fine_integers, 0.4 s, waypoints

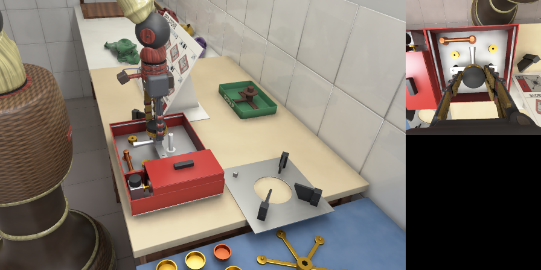R 485 -156 102, 0 0 -100, -22 98 0, 56. Base. Camera 473 -925 632, 15 80 -58, 99 -15 5
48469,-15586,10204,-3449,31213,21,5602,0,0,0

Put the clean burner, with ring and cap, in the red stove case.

48404,-15661,9097,-3448,31210,17,4773,-4,-1,-1
